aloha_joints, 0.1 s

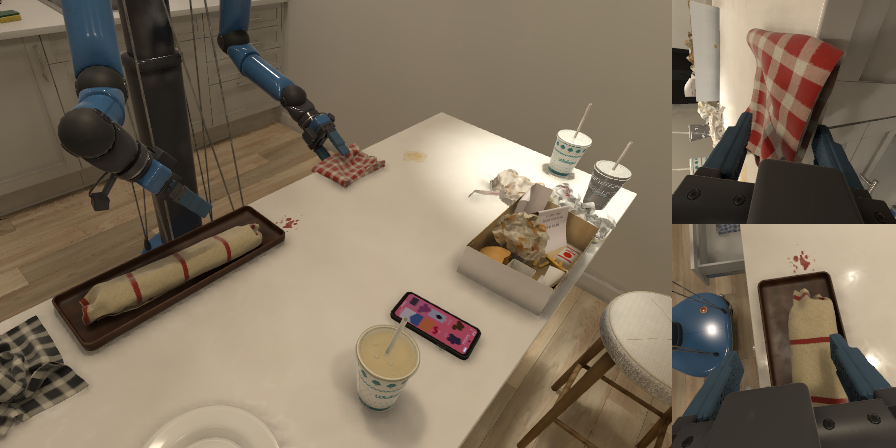R joints 26 25 83 41 -115 -102, 550 -299 1046, 9 61 -78, 99 -1 10, 94. L joints -4 -19 102 -8 -22 -80, 500 197 930, 87 -1 -49, -49 0 -87, 66. Torso joints 809. Base. Camera 1194 -635 1560, -49 61 -63, 73 68 9
[-0.073, -0.335, 1.773, -0.146, -0.385, -1.401, 0.70, 0.456, 0.438, 1.441, 0.708, -2.005, -1.787, 1.00, 0.809, 0.000, 0.000, 0.000]

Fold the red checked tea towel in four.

[-0.070, -0.332, 1.778, -0.137, -0.392, -1.411, 0.66, 0.456, 0.438, 1.441, 0.708, -2.005, -1.788, 1.00, 0.809, 0.000, 0.000, 0.000]
